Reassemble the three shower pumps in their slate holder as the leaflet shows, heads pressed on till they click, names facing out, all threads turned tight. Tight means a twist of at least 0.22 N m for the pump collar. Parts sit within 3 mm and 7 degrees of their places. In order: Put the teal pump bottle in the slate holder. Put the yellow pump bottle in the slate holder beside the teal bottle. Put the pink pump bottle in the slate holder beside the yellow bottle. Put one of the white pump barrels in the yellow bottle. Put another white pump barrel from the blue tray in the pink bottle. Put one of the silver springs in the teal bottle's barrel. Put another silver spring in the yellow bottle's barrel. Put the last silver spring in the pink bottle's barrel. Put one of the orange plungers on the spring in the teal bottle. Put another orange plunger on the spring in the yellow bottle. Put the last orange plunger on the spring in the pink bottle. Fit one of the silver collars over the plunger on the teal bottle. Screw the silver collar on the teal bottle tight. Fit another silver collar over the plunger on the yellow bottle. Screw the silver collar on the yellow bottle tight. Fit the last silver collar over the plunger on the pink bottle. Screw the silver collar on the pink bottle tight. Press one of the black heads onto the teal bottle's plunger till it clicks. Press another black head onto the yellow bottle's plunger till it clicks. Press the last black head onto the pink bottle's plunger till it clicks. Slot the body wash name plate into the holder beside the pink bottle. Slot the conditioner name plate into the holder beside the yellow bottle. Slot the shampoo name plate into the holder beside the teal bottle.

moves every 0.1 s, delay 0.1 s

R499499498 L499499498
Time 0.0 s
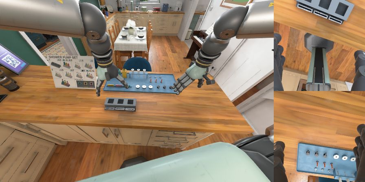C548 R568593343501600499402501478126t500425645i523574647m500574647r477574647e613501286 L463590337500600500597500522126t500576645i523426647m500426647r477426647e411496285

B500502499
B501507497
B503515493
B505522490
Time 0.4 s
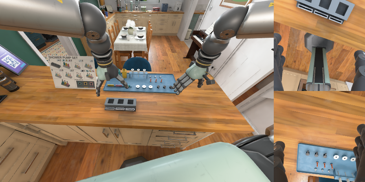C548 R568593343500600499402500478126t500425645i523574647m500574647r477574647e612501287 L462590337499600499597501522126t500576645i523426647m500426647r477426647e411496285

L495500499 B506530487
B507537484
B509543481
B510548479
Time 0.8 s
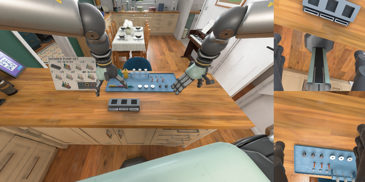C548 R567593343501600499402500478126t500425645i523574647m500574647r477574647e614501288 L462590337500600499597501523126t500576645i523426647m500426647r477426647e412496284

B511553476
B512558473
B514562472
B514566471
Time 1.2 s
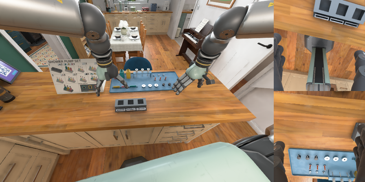C548 R568593343501600499402500478126t500425645i523574647m500574647r477574647e614501288 L462590338499600500597501522126t500576645i523426647m500426647r477426647e413496284

B514568470
B515569469
B515570469
B515570468
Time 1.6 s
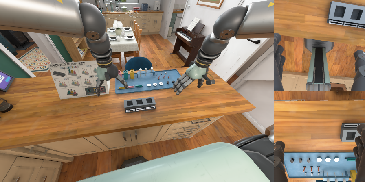C548 R568593343501600499402501478126t500425645i523574647m500574647r477574647e616501288 L463590338500600500597500523126t500576645i523426647m500426647r477426647e415496284

B515569469
B515569469
B514566471
B513562472
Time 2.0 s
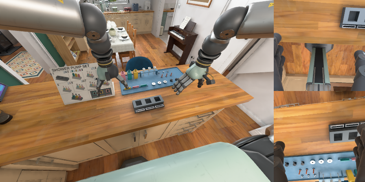C548 R568593343501600499402500478126t500425645i523574647m500574647r477574647e616501288 L463590338500600499597501522126t500576645i523426647m500426647r477426647e414496284

B513559474
B512555475
B511550478
B509544480
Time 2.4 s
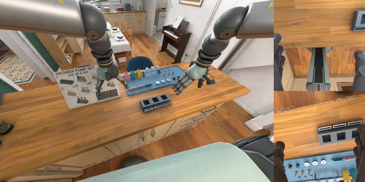C548 R568593343501600499402501478126t500425645i523574647m500574647r477574647e616501288 L463590338500600500597500522126t500576645i523426647m500426647r477426647e414496285

B508538483
B506532486
B505525489
B503517492
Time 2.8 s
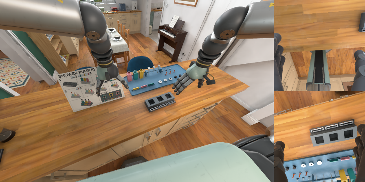C548 R568593343501600499402501478126t500425645i523574647m500574647r477574647e615501287 L463590337500600499597500522126t500576645i523426647m500426647r477426647e413496285

B502509496
hold
hold
hold
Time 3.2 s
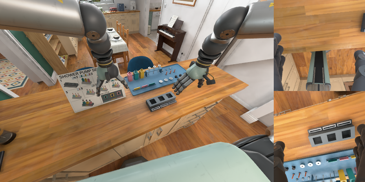C548 R568593343501600499402501478126t500425645i523574647m500574647r477574647e613501286 L463590337500600500597500522126t500576645i523426647m500426647r477426647e412496285

hold
hold
hold
hold
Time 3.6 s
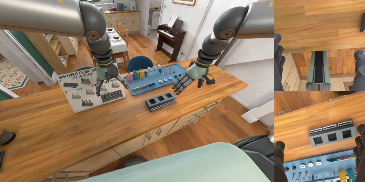C548 R568593343501600499402500478126t500425645i523574647m500574647r477574647e613501286 L463590337500600500597501522126t500576645i523426647m500426647r477426647e411496285

hold
hold
Ri500501499r500501499
Ri500508497r500508497
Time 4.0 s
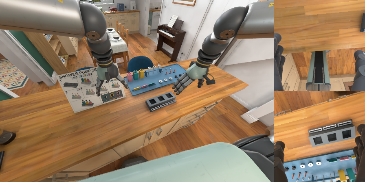C548 R568593343501600499402500478126t500425645i523574647m500574647r477574647e613501286 L463590338500600499597501522126t500576645i523426647m500426647r477426647e411496285

Ri500517492r500517492
Ri500520489r500520489
Ri500516490r500516490
Ri500512491r500512491
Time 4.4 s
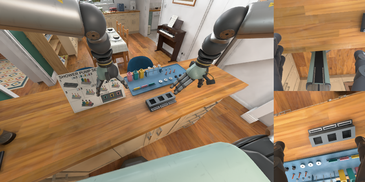C548 R568593343501600499402501478126t500425645i523591638m500574647r477591638e613501286 L463590338500600500597501522126t500576645i523426647m500426647r477426647e411496285

Ri500509493r500509493
hold
hold
hold
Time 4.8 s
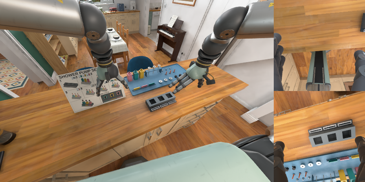C548 R568593343501600499402500478126t500424645i523601630m500574647r477601630e613501286 L463590338500600500597501522126t500576645i523426647m500426647r477426647e411496285

hold
R501499499501499500500
R504498500501499501500
R506498500502499501500
R508498500502498501500e505502494
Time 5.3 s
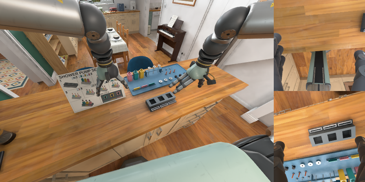C548 R569593343500600500403500477126t500424645i523602629m500574647r477602629e614502286 L463590337500600499597501522126t500576645i523426647m500426647r477426647e411496285

R510498501503497502500e506502492
R510498502503497502500e509505491
R512499501504497502500e510507490
R513500501504496502500e512509488
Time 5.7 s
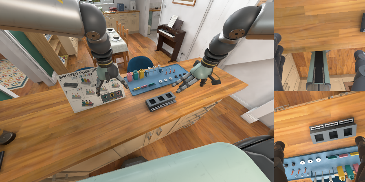C548 R573593344497600504404498473126t500424645i523602629m500574647r477602629e617504282 L463590338500600500597501522126t500576645i523426647m500426647r477426647e411496285

R514501502505495503500e512510487
R514502502505494503500
R513503502505494503500
R512505502505493503500
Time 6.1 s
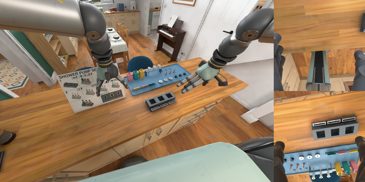C548 R580594346491599511406495465126t500424645i523602629m500574647r477602629e625511274 L463590338500600499597500522126t500576645i523426647m500426647r477426647e411496285

R511506502506492503500e513518488
R509507502507491504500
R506509503507490504500
R503511503507488503500e512524493
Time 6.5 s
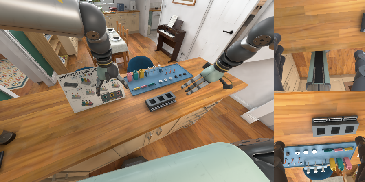C548 R584597348484597517411494455126t500424645i523602629m500574647r477602629e630517269 L463590338500600499597500522126t500576645i523426647m500426647r477426647e411496285

R500513504508487502500e511528496
R496514506508486503500e510530499
R492514507508485503500e509531501
R487514508509484502500e507532505
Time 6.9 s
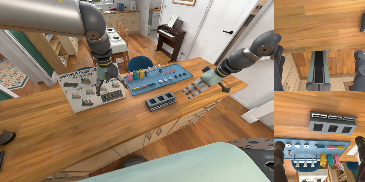C548 R584602351475594523422495438126t500424645i523602629m500574647r477602629e634529267 L462590338500600499597500522126t500576645i523426647m500426647r477426647e411496285

R482514509509483501500e505531509
R478513510510482500500e503531512
R475512511511481500500e501531514
R471510512511479499500e499529519
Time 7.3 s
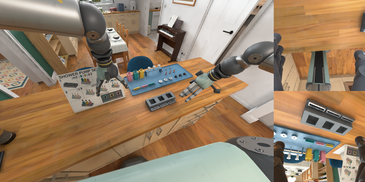C548 R577609355466590528441503419126t500424645i523602629m500574647r477602629e636542270 L462590338500600500597501522126t500576645i523426647m500426647r477426647e411496285

R468508513512478498500e496524522
R465507513512478497500e494523524
R463504513513478496500e492518526 Le502501502
R462502512514477495500e491514528
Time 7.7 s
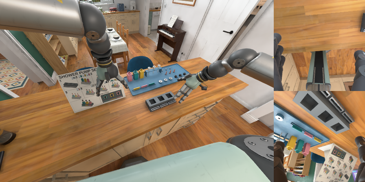C548 R563613361459586531470519406126t500424645i523602629m500574647r477602629e635553278 L462590338500600500597501522126t500576645i523426647m500426647r477426647e411496285

R459499512515474493500e488510531
R460500510514475491500e486505532
R462499507514475490500e485499531
R464498504515475489500e485497528
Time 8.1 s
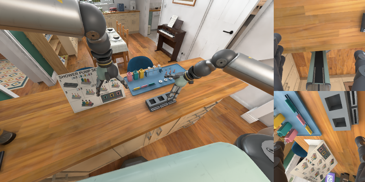C548 R547614367455584532508539408126t500424645i523602629m500574647r477602629e630557290 L462590338500600500597501522126t500576645i523426647m500426647r477426647e411496285

R467497503515474488500e484494528
R470497502514475487500e483490527 L499499498
R474496502514476486500e482486525 Le501500501
R478495502514477485500e483482522
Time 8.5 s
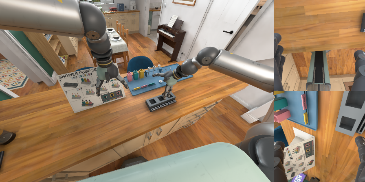C548 R533614369458584533548552429126t500424645i523602629m500574647r477602629e623554302 L463590337500600500597501522126t500576645i523426647m500426647r477426647e411496285

R482494503514477485500e482480520
R485494503513479485500e484480517
R489494504513480484500e483480516
R493493504512482484500e484478513
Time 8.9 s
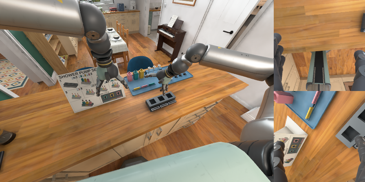C548 R526612371465586537579549462126t500424645i523602629m500574647r477602629e616546310 L463590337500600499597501522126t500576645i523426647m500426647r477426647e411496285

R496492505511483485500e484475510
R498491505511485485500e486478508
R500490506510486485500e486479507
R502491505509488486500e487479505
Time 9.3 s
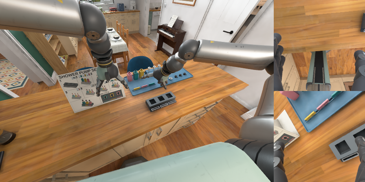C548 R524609374474586544594532492126t500424645i523602629m500574647r477602629e610536314 L463590337500600499597501522126t500576645i523426647m500426647r477426647e411496285

R503491506509489487500e489480503
R504491505507490488500e490482502
R505491505506492489500e490484502
R504492504506494491500e491486501
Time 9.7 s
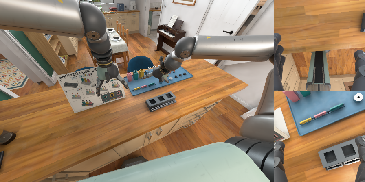C548 R526606377482584551598513512126t500424645i523602629m500574647r477602629e606527315 L463590337500600500597501522126t500576645i523426647m500426647r477426647e411496285

R504493503505495492500e492488501
R503494502504495493500e493491501
R503495502503496495500e495493500
R502496501502498497500
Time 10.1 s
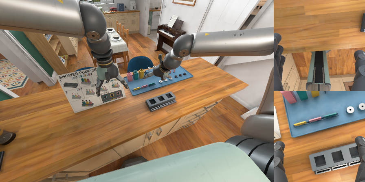C548 R529603380488582555598500521126t500424645i523602629m500574647r477602629e603522315 L463590337500600500597501522126t500576645i523426647m500426647r477426647e411496285

hold
hold
hold
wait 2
R498498497
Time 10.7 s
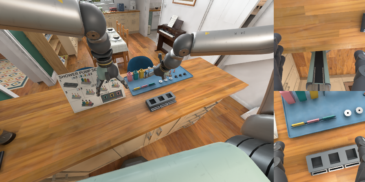C548 R529602380489582557597497523126t500424645i523602629m500574647r477602629e603521315 L463590337500600500597501522126t500576645i523426647m500426647r477426647e411496285

hold
hold
R498499500t500501500 L497499497
R497500502t500504500m500496500 L493499495
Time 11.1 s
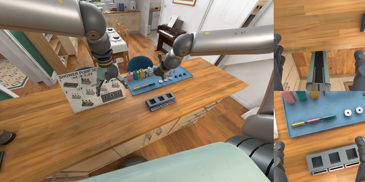C548 R529602380489582557597497523126t500424645i523602629m500574647r477602629e602521315 L463590337500600499597501522126t500576645i523426647m500426647r477426647e411496285

R495502504t500507500m500493500 L488499491
R494503507t500509500m500490500 L483499488
R492504510t500511500m500490500 L479499486
R490506514t500509500m500490500 L475500483
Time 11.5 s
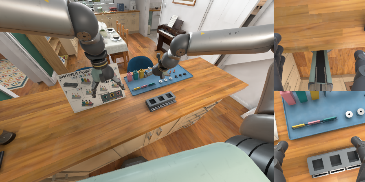C548 R527603383489582556597497523114t500433645i523602629m500564647r477602629e600521316 L457590334500600500597500523126t500576645i523426647m500426647r477426647e407495282

R488508517t500508499m500490499 L471500481
R486509520t500506499m500489499 L469499479
R485510522t500506500m500489500 L467499477
R485511524t500507500m500489500 L464499476e472501475
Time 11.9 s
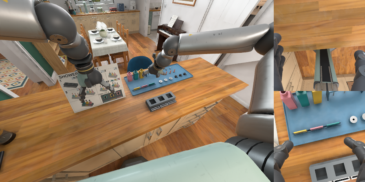C548 R522607392489582556597497523091t500442645i523602629m500551646r477602629e594522321 L445590326500600500597500522126t500576645i523426647m500426647r477426647e396495275

R484511524t500508500m500489500 L462499476e473502472
R484511524t500509500m500489500 L463499475e473504472
R485511524t500509500m500489500 L463499474e473507471
R485510524t500509500m500488500 L463499475e474509470
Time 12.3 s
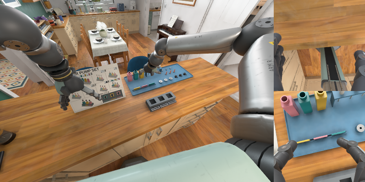C548 R516612403490582556597497523070t500450645i523602629m500538646r477602629e585526327 L430590316500600500597500522126t500576645i523426647m500426647r477426647e383497262

R486511524t500509500m500494500 L463500475e476510469
R485511524500500500500t500508500m500495500 L464499476
R486511524t500509500m500496500 L467499477
R486511525t500510500 L469499479
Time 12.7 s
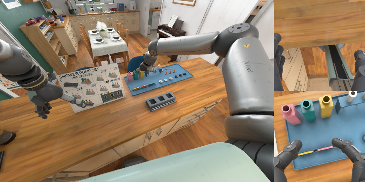C548 R509618414490582556597496523052t500460645i523602629m500530647r477602629e574530332 L414590305500600500597500522126t500576645i523426647m500426647r477426647e372501247

R486511525m500499500 L472499481500500501500
R486511524t500509498i500499501m500486496r500499501 L476499483
R486511524t500501499i500500499m500499500r500500499 L480499485
R487512524t500503500m500502501 L484499487
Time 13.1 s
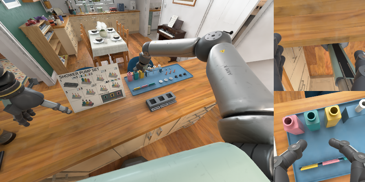C548 R503623425490582556597496523035t500469645i523602629m500522645r477602629e563536336 L402590297500600500597500522126t500576645i523426647m500426647r477426647e364509236

R487511523 L489499491e497503492
R488510521 L494499495
R490508518501500500500i500502498r500502498 L498498497
R492507516t500501500 L501499498
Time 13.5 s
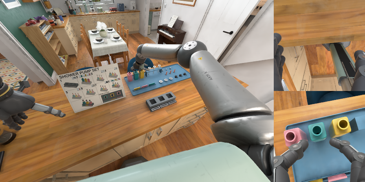C548 R497628436490582556597496523038t500471645i523598633m500526647r477598633e549544338 L397590294500600500597500522126t500576645i523426647m500426647r477426647e362512231

R494505512i500502498r500502498
R496504508
R498502505i500502498r500502498
R499501503
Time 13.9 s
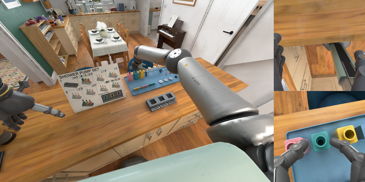C548 R494630441490582556597496523038t500471645i523597634m500526647r477597634e538550337 L397590294500600499597500522126t500576645i523426647m500426647r477426647e362512230

hold
hold
hold
hold
hold
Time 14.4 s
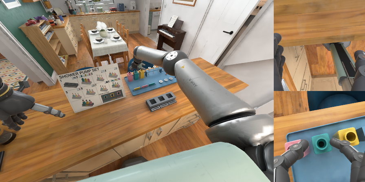C548 R493631442490582557597496523038t500471645i523596635m500526647r477595635e536552337 L397590294500600499597500522126t500576645i523426647m500426647r477426647e362512230

hold
R504499498 L502498498
hold
R504499498
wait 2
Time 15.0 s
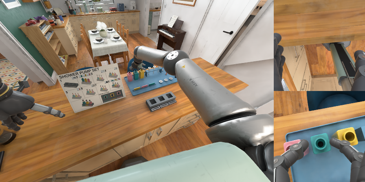C548 R494631442490582557597496523038t500471645i523595635m500526647r477595635e536552337 L398590294500600499597500522126t500576645i523426647m500426647r477426647e362512230

hold
R503506498
R504512497t500502500i500507494m500498500r500507494
R503515497t500505500m500494500
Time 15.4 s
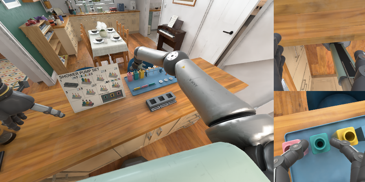C548 R494633442490582556597496523038t500471645i523596635m500526647r477596635e536552337 L398590294500600499597500522126t500576645i523426647m500426647r477426647e362512230

R503512499t500509500m500491500
R502508498t500511500m500489500
Rt500510500m500495500
Rt500501499m500498499
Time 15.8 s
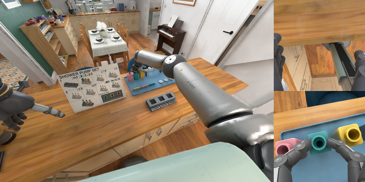C548 R494637442490582557597496523023t500479646i523600631m500519648r477600631e536556337 L398590294500600499597500522126t500576645i523426647m500426647r477426647e362512230

Rt500503498i500501499m500492497r500501499
Rt500504497i500498502m500488495r500498502
Rt500503499i500496504m500493498r500496503
Ri500496503r500496503
Rr500497502
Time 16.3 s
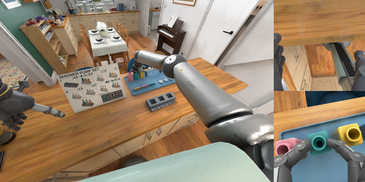C548 R494637442490582557597496523022t500478645i523598633m500518646r477598633e536556337 L398590294500600499597500522126t500576645i523426647m500426647r477426647e362512230

R502498498r500496503
R502493498t500504499i500501499r500495503
R503487497
R506480488r500497502
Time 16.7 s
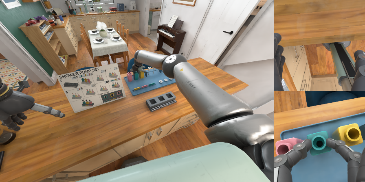C548 R494636442490582556597496523023t500478645i523592638m500518647r477593637e536555337 L398590294500600499597500522126t500576645i523426647m500426647r477426647e362512230

R511476476r500497502
R517479463e552476502
R522486454t500506498i500503498m500491497r500497502e558488499
R524489449t500507498i500501499m500490497r500495503e556491495
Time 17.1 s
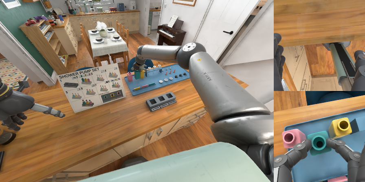C548 R498628433490582557597496523023t500478645i523591639m500518647r477589639e553544338 L398590294500600499597500522126t500576645i523426647m500426647r477426647e362512230

R524490447m500489496r500494503
R523491446t500508497i500498501m500488495r500495503
R524492445i500495503m500487495r500495502
R524493445i500494504r500495502
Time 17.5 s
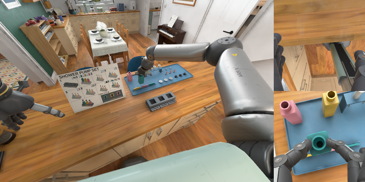C548 R508624411490581557597496523022t500478645i523591639m500518646r477583643e576539334 L397590294500600499597500522126t500576645i523426647m500426647r477426647e362512230

R524492445i500494503m500488496
R524492444e532491483
R524492444
R524493445499501500500i500496502
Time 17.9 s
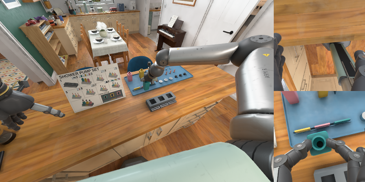C548 R518621387489581557597496523021t500478645i523584643m500518646r477578644e592536327 L397590294500600499597500522126t500576645i523426647m500426647r477426647e362512230

R524494447i500495502
R520501454
R516509465
R510514480t500507498i500499501m500490497r500499501e506505497
